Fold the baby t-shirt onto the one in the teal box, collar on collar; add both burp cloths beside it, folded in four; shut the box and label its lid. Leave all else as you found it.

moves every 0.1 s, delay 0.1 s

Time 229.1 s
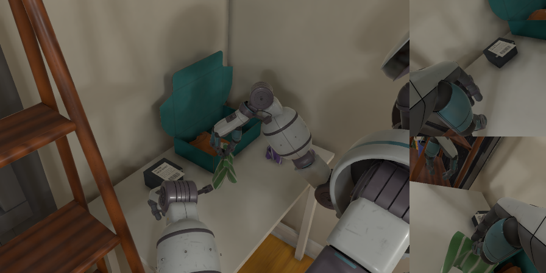C536 R516701500496600500401496489000t522553650i531570654m506568653e614727477 L464715435497600504561505421029t521467653i530417654m506417654e508692303

R516502522500514501500e530502523
R516501522500513502500e530500523
R516503522500513502500e531499523
R516502522500514501500e530498523
R516502522500514501500e528497521
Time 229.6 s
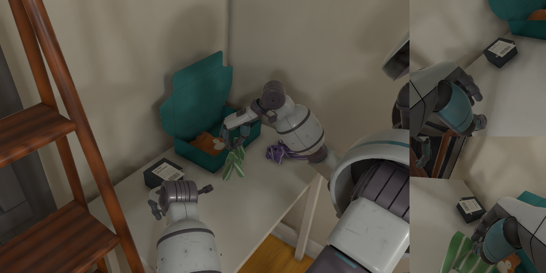C536 R524702512494600501401494514000t522553650i531570654m506568653e630728488 L464715435497600504561505421029t521467653i530417654m506417654e508692303

R515502522500513502500e523499511
R516502522500513501500
R515502521500513501500
R512502518501511501500
R509501513501508501500
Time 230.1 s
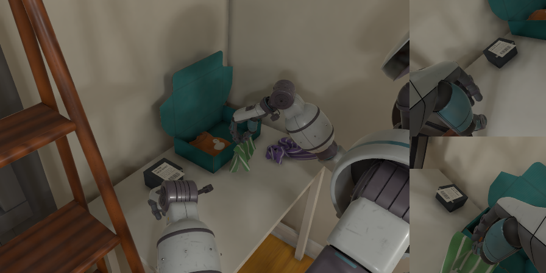C536 R533703524492600503408492539000t522553650i531570654m506568653e642728492 L464715435497600504561505421029t521467653i530417654m506417654e508692303

R505500507501505500500
hold
hold
hold
hold
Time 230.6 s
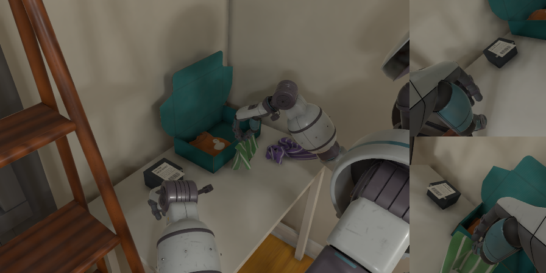C536 R535703526492600504410491543000t522553650i531570654m506568653e643728492 L464715435497600504561505421029t521467653i530417654m506417654e508692303

hold
hold
hold
hold
hold
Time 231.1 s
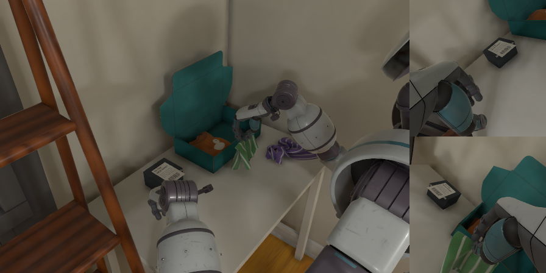C536 R535703526492600504410491543000t522553650i531570654m506568653e643728492 L464715435497600504561505421029t521467653i530417654m506417654e508692303

hold
hold
hold
hold
hold
hold
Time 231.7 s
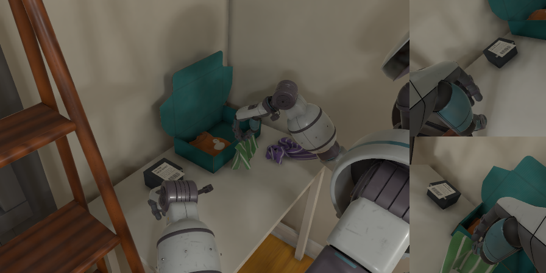C536 R535703526492600504410491543000t522553650i531570654m506568653e643728492 L464715435497600504561505421029t521467653i530417654m506417654e508692303

R502500505500501500500
R505500512500502500500
R509500519500504500500
R511500524500505500500
R512500526500506500500
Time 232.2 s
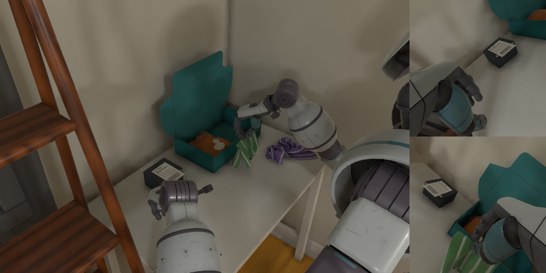C536 R537703531492600504411491546000t522553650i531570654m506568653e644728493 L464715435497600504561505421029t521467653i530417654m506417654e508692303

R512500526500506500500
R512500526500506500500
R512500526500506500500
R512500526500506500500
R512500525501505500500
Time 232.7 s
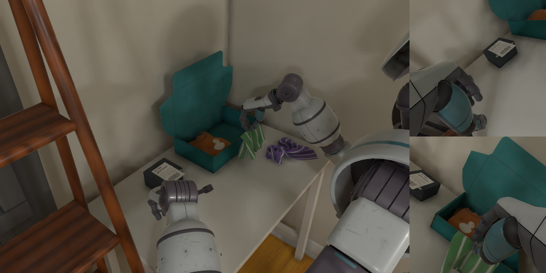C536 R544703546493600504417492556000t522553650i531570654m506568653e649726497 L464715435497600504561505421029t521467653i530417654m506417654e508692303

R510500521501504500500
R507500515500503500500
R503500508500502500500
hold
hold
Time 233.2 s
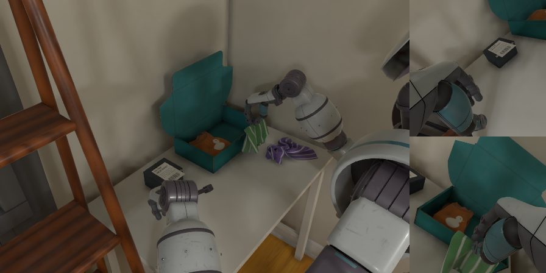C536 R548703554493600505421491560000t522553650i531570654m506568653e651725499 L464715435497600504561505421029t521467653i530417654m506417654e508692303

hold
hold
hold
hold
hold
R502500504
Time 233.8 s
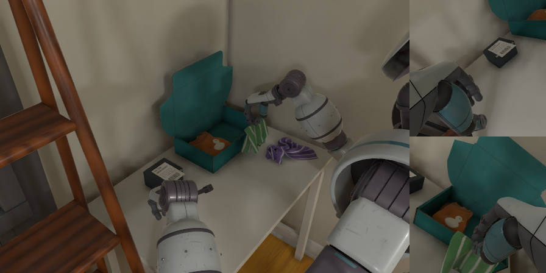C536 R548703554493600505421491560000t522553650i531570654m506568653e651725499 L464715435497600504561505421029t521467653i530417654m506417654e508692303

R504501509500501499500
R507502514499502499500
R509502518499502499500
R510502519
R510502519500501499500
